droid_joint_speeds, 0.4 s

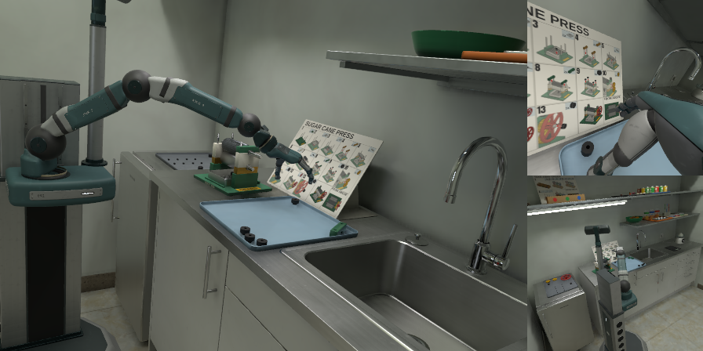R joints -59 47 62 20 32, 438 696 1016, -12 43 -90, 82 55 15, 96, tips 15 -12 123, 21 106 124, 4 106 125. Torso joints 571. Base. Camera 1531 -192 1371, -79 56 -25, 54 83 12

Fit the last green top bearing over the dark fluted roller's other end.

[0.06, 0.17, -0.08, -0.13, 0.26, 0.00, 0.000, 0.000, 0.000, 0.000, 0.000, 0.000, 0.000, 0.000, 0.000, 0.000, 0.000, 0.000, 0.000]
